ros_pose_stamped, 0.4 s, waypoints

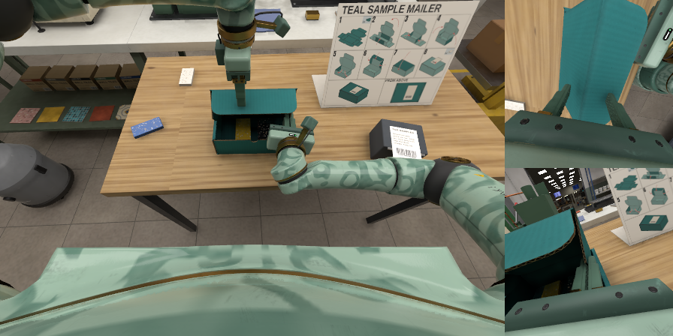R 508 -105 965, 98 -9 -20, -11 -99 -9, 2. L 514 25 1054, 5 -1 -100, -100 1 -5, 66. Base. Head 0 62. Camera 123 0 1378, 47 0 -88, 0 -100 0
right_pose: {position: {x: 0.5076, y: -0.1048, z: 0.9649}, orientation: {x: 0.773, y: -0.069, z: 0.631, w: 0.001}}
right_gripper: {position: 0.0020}
left_pose: {position: {x: 0.5136, y: 0.0250, z: 1.0539}, orientation: {x: -0.703, y: 0.711, z: -0.020, w: 0.013}}
left_gripper: {position: 0.0656}
base: {forward: 0.0000, left: 0.0000, turn_left: 0.000}
head: {pan: -0.002, tilt: 1.081}

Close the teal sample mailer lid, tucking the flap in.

right_pose: {position: {x: 0.5084, y: -0.1054, z: 0.9664}, orientation: {x: 0.775, y: -0.069, z: 0.628, w: 0.004}}
right_gripper: {position: 0.0000}
left_pose: {position: {x: 0.5243, y: 0.0243, z: 1.0207}, orientation: {x: -0.703, y: 0.711, z: 0.001, w: -0.007}}
left_gripper: {position: 0.0565}
base: {forward: 0.0001, left: 0.0003, turn_left: 0.000}
head: {pan: -0.004, tilt: 1.080}
